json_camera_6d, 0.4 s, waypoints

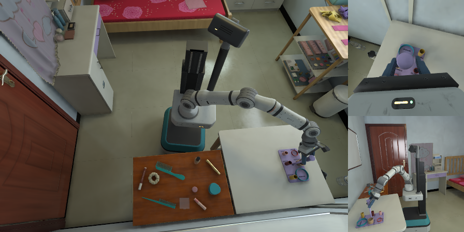R 793 260 1062, 26 85 46, -89 40 -23, 52. Base. Camera 1194, 2 -44 -90
{"arm": {"position": [0.793, 0.260, 1.062], "rotation": [0.382, 0.345, -0.857, -0.886, 0.401, -0.233], "gripper": 0.052}, "base": [0.000, 0.000, 0.000]}

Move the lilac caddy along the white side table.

{"arm": {"position": [0.793, 0.261, 1.064], "rotation": [0.387, 0.351, -0.853, -0.884, 0.405, -0.234], "gripper": 0.019}, "base": [0.000, 0.000, 0.000]}
